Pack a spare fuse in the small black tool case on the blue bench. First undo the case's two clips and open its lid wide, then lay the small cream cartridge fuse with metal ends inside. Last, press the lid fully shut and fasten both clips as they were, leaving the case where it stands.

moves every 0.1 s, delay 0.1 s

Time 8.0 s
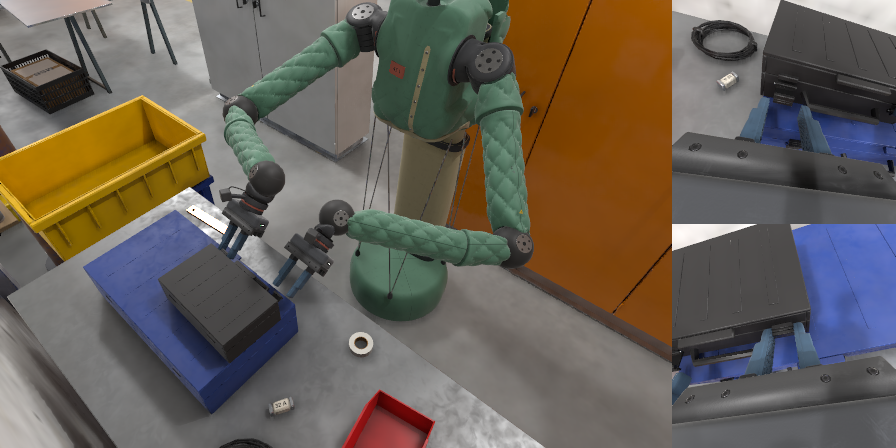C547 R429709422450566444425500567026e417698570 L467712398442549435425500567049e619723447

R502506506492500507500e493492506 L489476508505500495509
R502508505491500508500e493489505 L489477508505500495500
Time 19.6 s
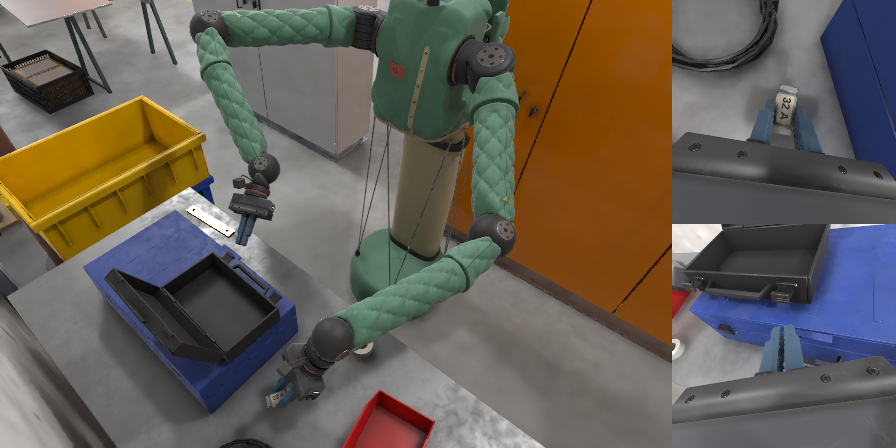C547 R435716436476550417404500527004e401635588 L467741346444579474457500590024e600702438

L488444519500493500500e481485498
L488445518500493500500e479484498
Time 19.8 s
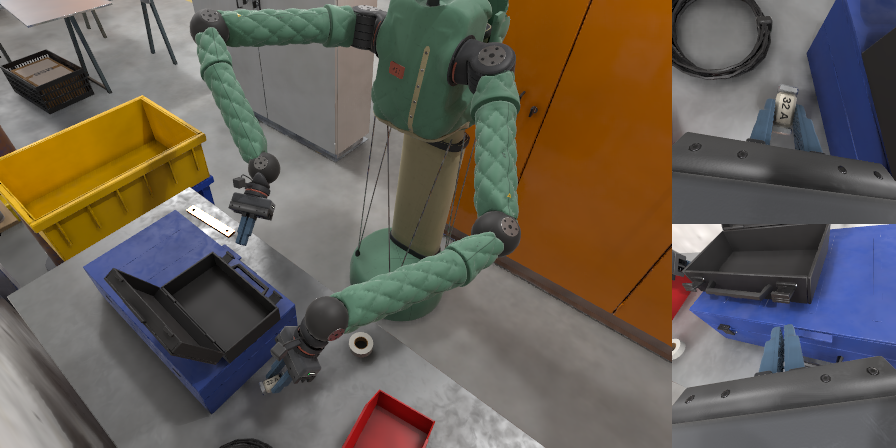C547 R435716436476550417404500527004e401635588 L464729350446579471453500588024e601698436

L487445519500493500500
L485446521500493500500
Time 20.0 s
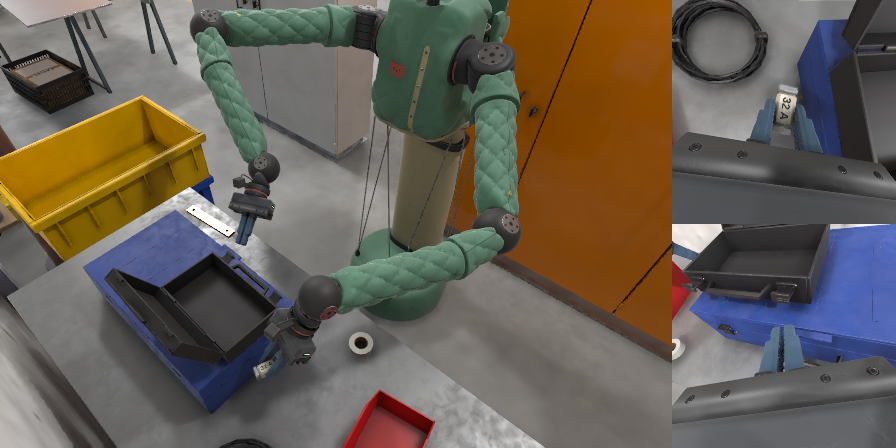C547 R435716436476550417404500527004e401635588 L461716354448579467447500585024e599692435

L480454528500493500500
L472464536500493500500
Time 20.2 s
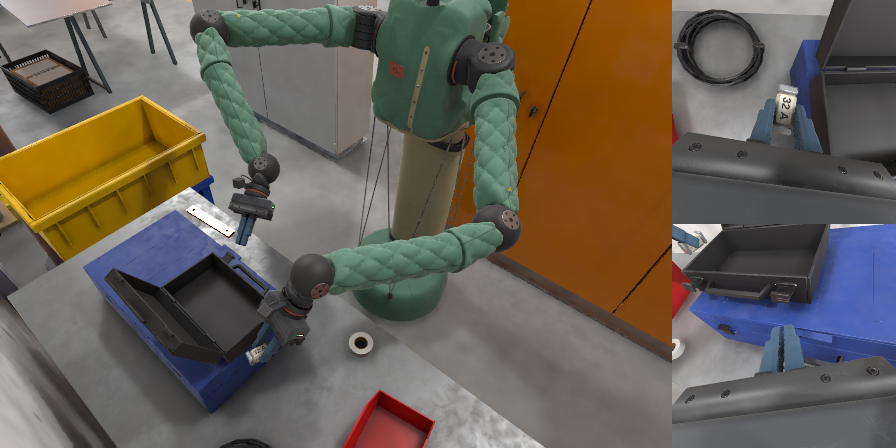C547 R435716436476550417404500527004e401635588 L458705358449579465443500582024e596688434

L468481542500494500500
L465492544500495500500
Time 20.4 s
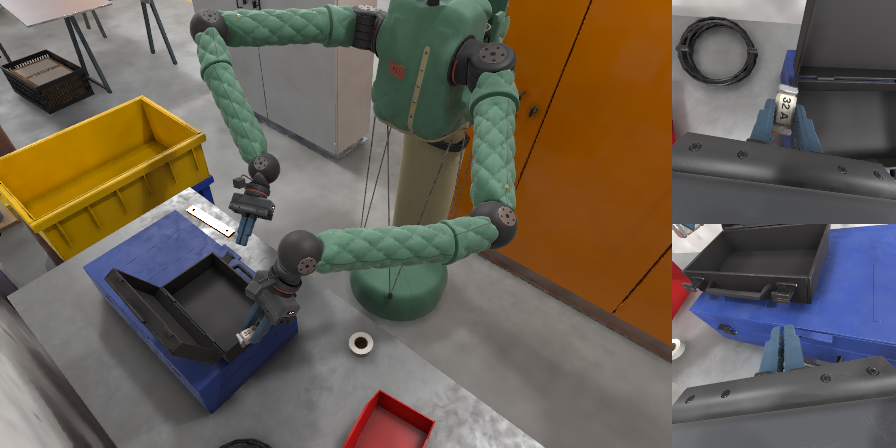C547 R435716436476550417404500527004e401635588 L454700363451579463440500580024e594688435

L466500544500495500500
L470502538500496500500
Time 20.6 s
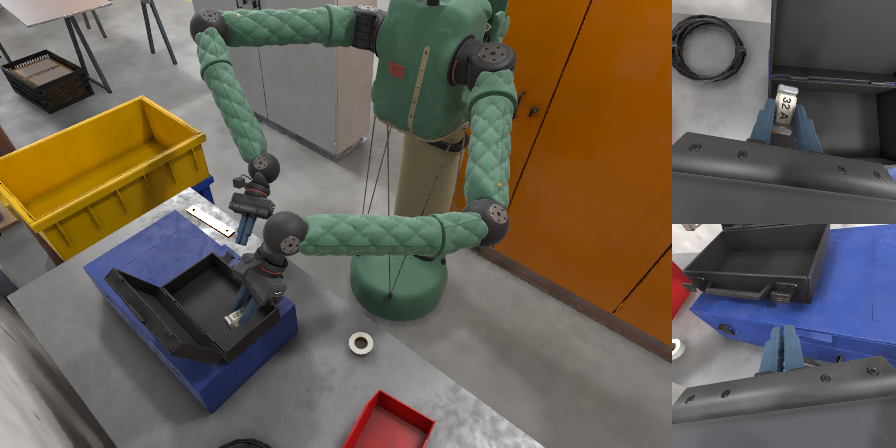C547 R435716436476550417404500527004e401635588 L446699372452579461437500578024e589687435

L477501530500497500500
L485500521500498500500
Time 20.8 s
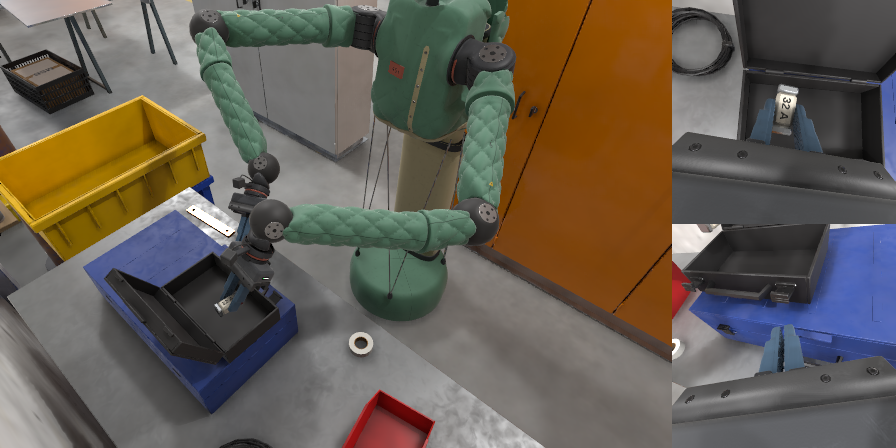C547 R435716436476550417404500527004e402635588 L440700380453579459434500575024e584688437

L493498512
R502498501 L498498506
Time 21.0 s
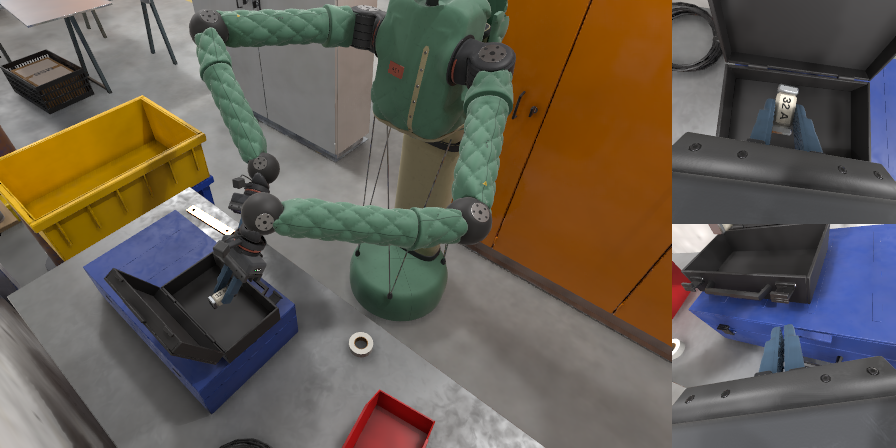C547 R435716436476550417404500527004e401635588 L436700384454579459433500574024e581688438

hold
hold
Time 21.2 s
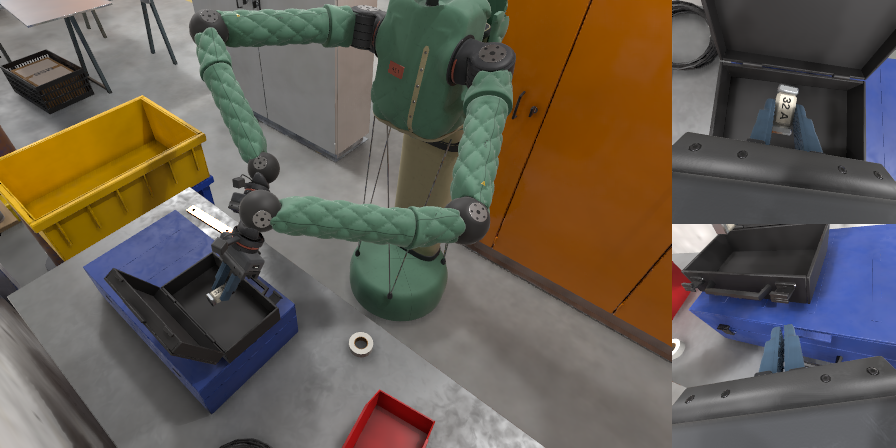C547 R435716436476550417404500527004e402635588 L435700385454579459433500574024e580688438

L500498501
R500499501 L498506499
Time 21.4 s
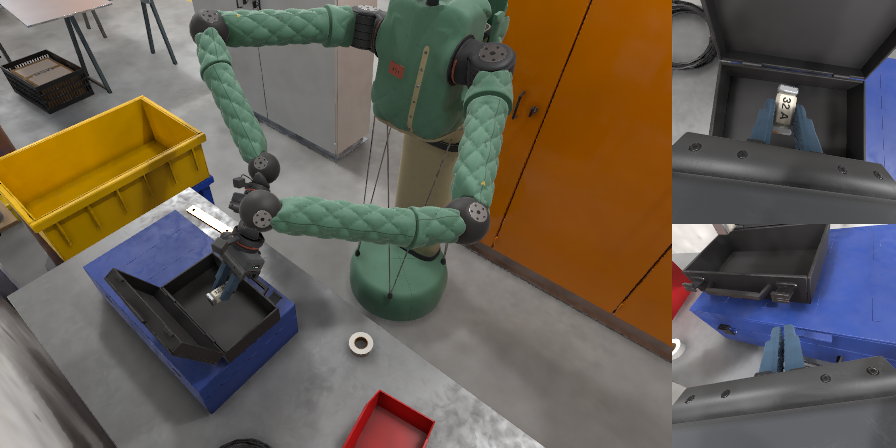C547 R435716436476550417404500527004e402635588 L435700385454579459433500574024e580688438

L495521496
L493533492
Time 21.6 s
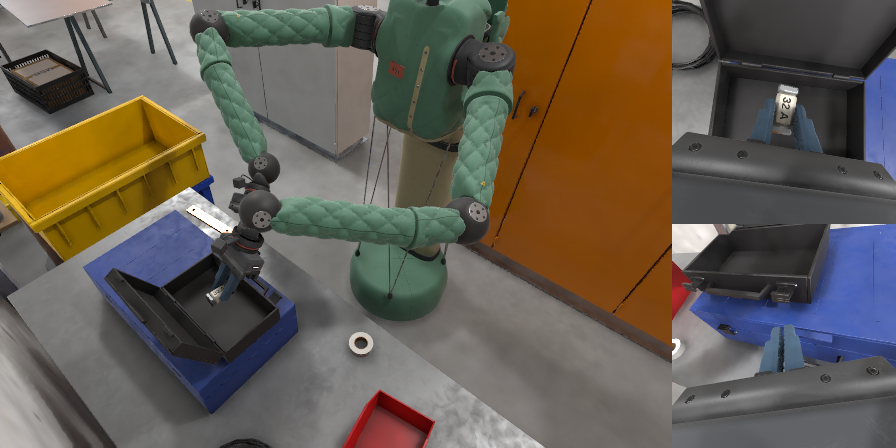C547 R435716436476550417404500527004e402635588 L435701385454579459433500574024e580689438

L492537491
L494531493
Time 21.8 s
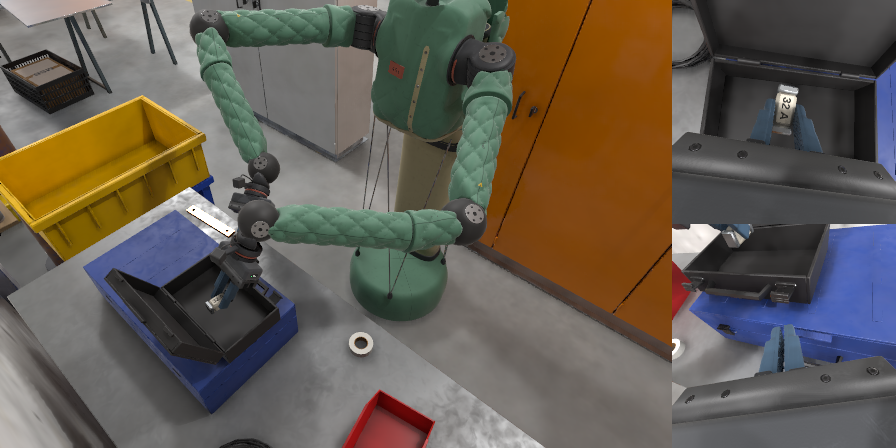C547 R435716436476550417404500527004e401635588 L433708383454579459433500574024e578691439

L497521498
L500510501
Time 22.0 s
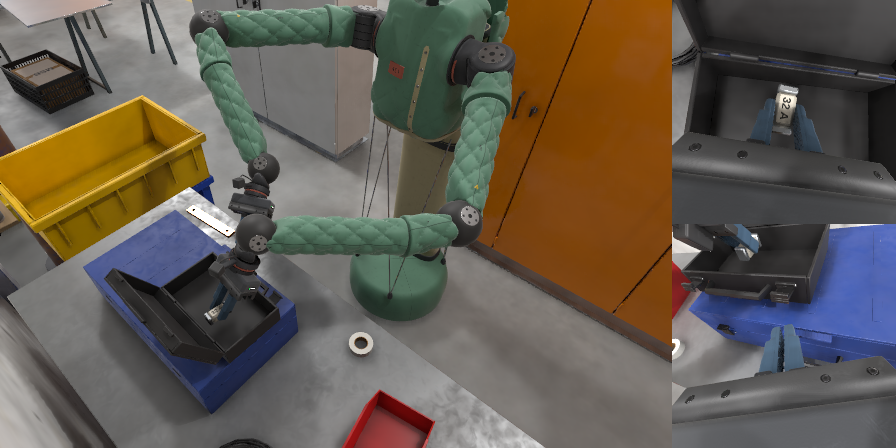C547 R435716436476550417404500527004e401635588 L431717381454579459433500574024e577695441

L501503502
L501499502500500500516
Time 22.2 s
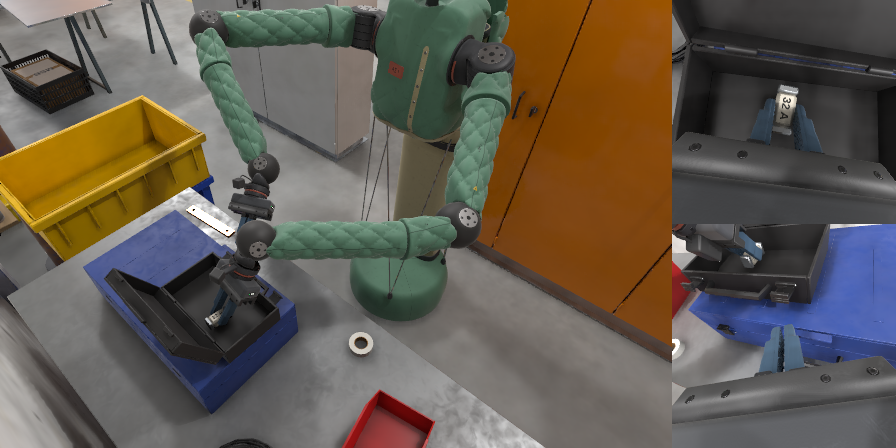C547 R435716436476550417404500527004e401635588 L431719381454579459433500574024e577695441

hold
hold
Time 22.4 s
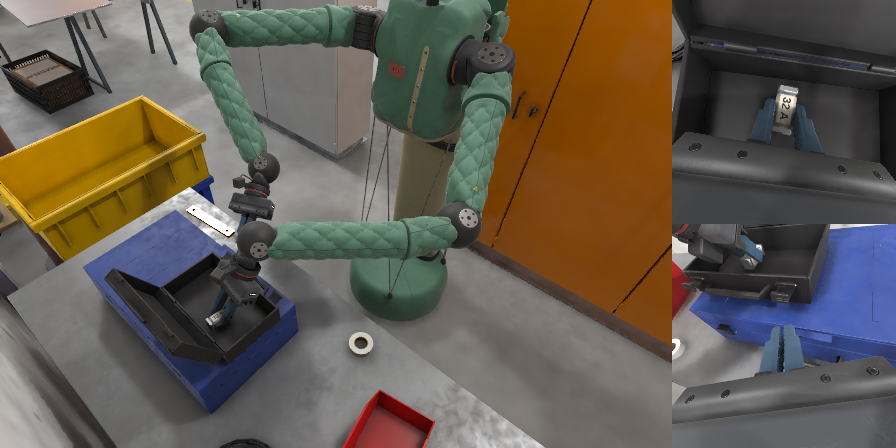C547 R435716436476550417404500527004e401635588 L431719381454579459433500574024e577695441

hold
hold
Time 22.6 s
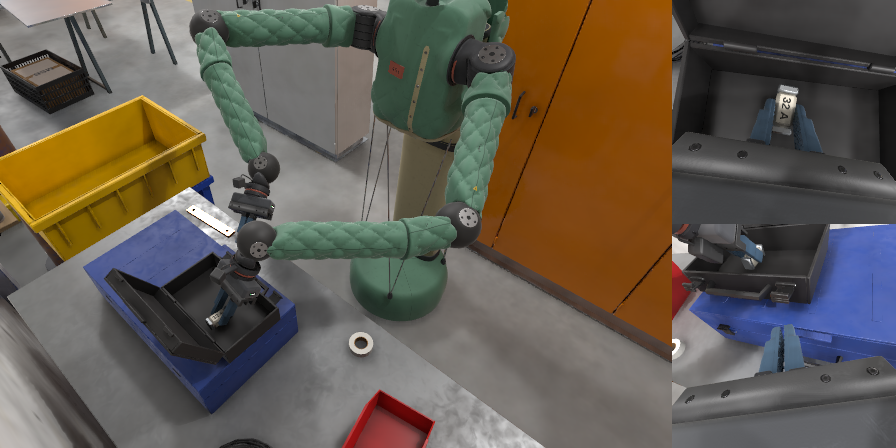C547 R435716436476550417404500527004e401635588 L431719381454579459433500574024e577695441

hold
hold
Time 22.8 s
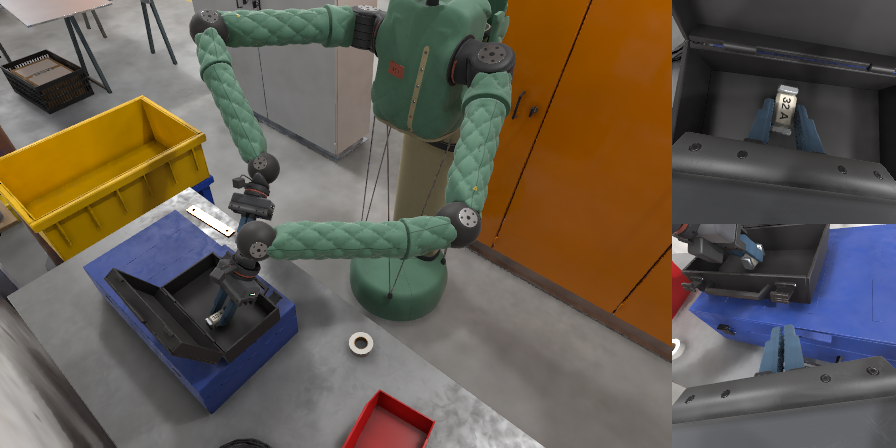C547 R435716436476550417404500527004e401635588 L431719381454579459433500574038e577695441

L501498501
L502491502
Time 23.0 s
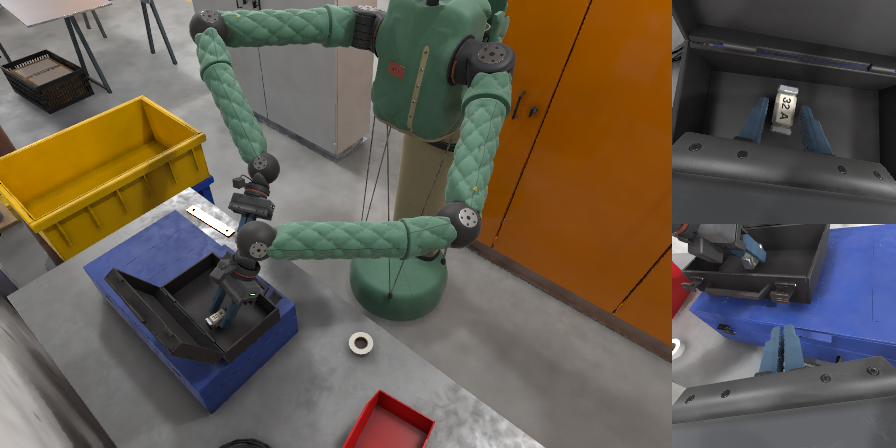C547 R435716436476550417404500527004e401635588 L431719381454579459433500574040e577695441

L504478504
L505462506
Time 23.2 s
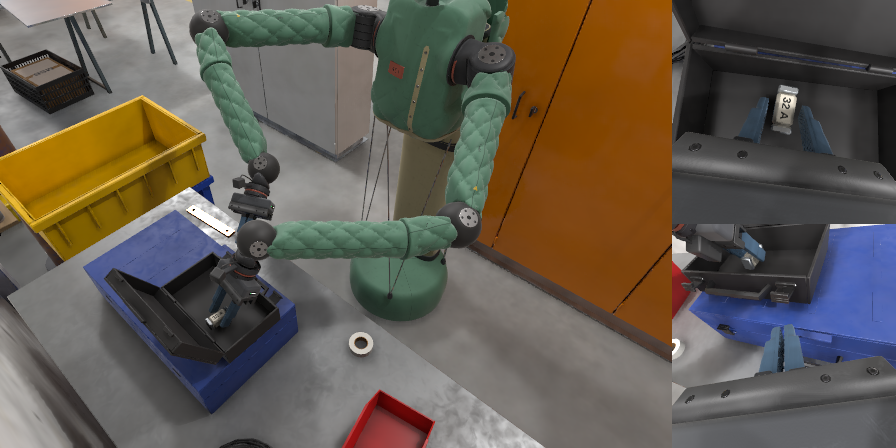C547 R435716436476550417404500527004e401635588 L431717381454579459433500574040e577695441

L505449507
R501498502 L498443502498499502514
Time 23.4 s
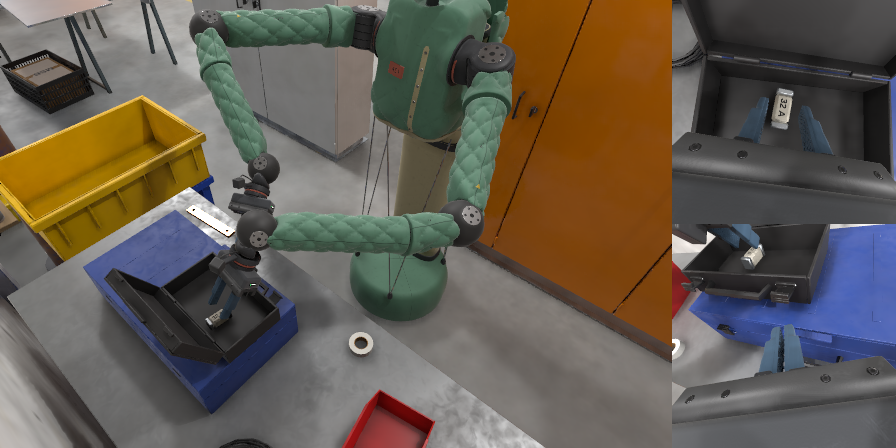C547 R435716436476550417404500527004e401635588 L432709382454579459433500574040e578692440

L488441496494498506500
L478447489491497509529
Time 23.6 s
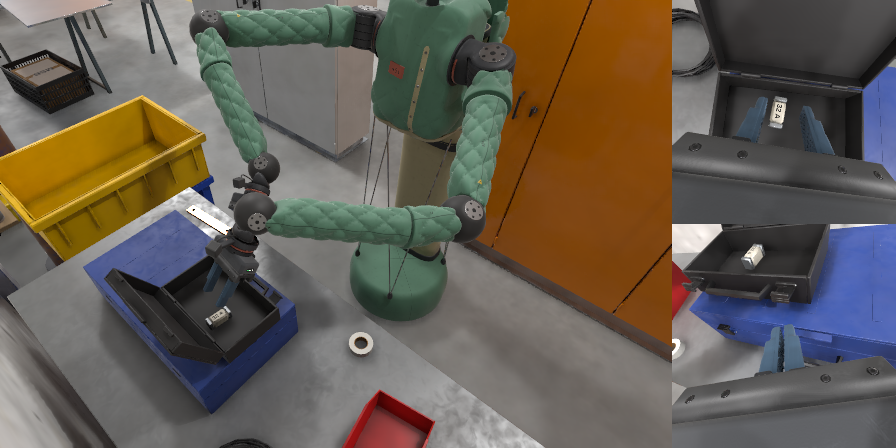C547 R435716436476550417404500527004e401635588 L432697382453577457432500574053e577687438

L470448484489496511500
L466449480489495512514
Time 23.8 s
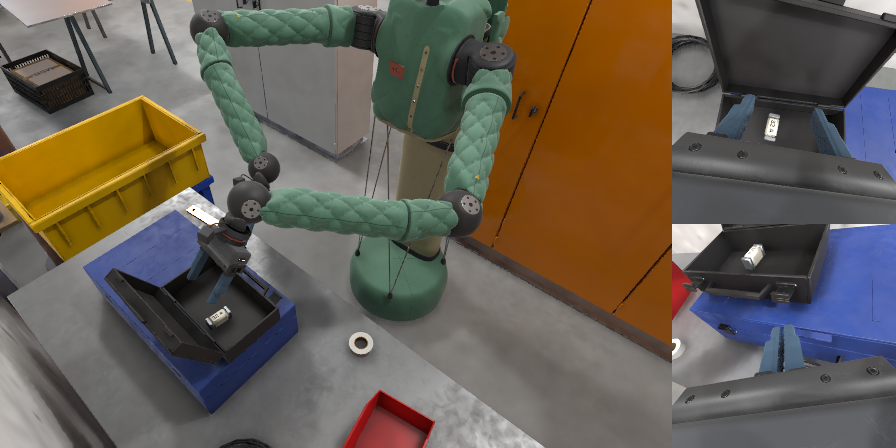C547 R435716436476550417404500527004e401635588 L425684378448568449430500572072e571681439

L464454477488495512500
L466463475489496511500
